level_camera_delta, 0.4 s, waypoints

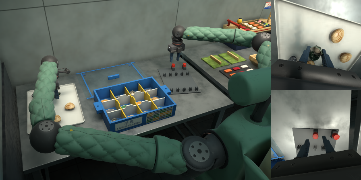R 310 837 1449, 0 100 0, 91 0 41, 44. L -422 861 1047, 0 100 0, 36 0 -93, 38. Base. Camera 929, 2 61 79, 100 -4 0

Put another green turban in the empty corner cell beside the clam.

R500500500 L591471492499450500497 B500500500
